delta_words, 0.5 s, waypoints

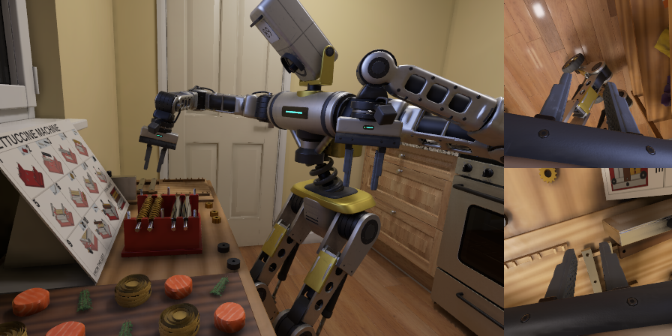R -307 223 945, -22 97 -5, -95 -23 -23, 28. L 218 144 569, 0 100 0, -95 0 30, 40. Base. Camera 341, 1 22 98, 100 -5 0

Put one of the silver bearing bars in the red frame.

R left 36 down 53 away 110 tipaway 3 ccw 1 tipright 13 L right 0 tipaway 0 B500500500
